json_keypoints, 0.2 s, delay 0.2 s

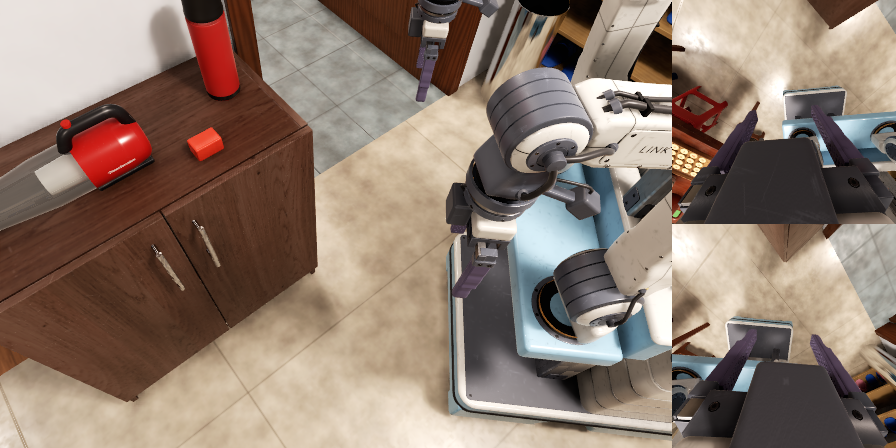R 584 -174 928, 0 0 -100, 0 -100 0, 80. L 546 244 1013, 0 0 -100, 0 -100 0, 80. Camera 684 518 1528, 4 -51 -86, -99 -11 2
{"right": {"points": [583.8, -174.0, 1048.3, 583.9, -124.1, 928.3, 583.9, -224.1, 928.3]}, "left": {"points": [545.5, 243.9, 1133.0, 545.6, 193.9, 1013.0, 545.5, 293.9, 1013.0]}}

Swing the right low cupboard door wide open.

{"right": {"points": [584.0, -174.0, 1002.7, 584.0, -124.1, 882.7, 584.0, -224.1, 882.7]}, "left": {"points": [545.1, 243.9, 1087.7, 545.1, 193.9, 967.7, 545.1, 293.9, 967.7]}}
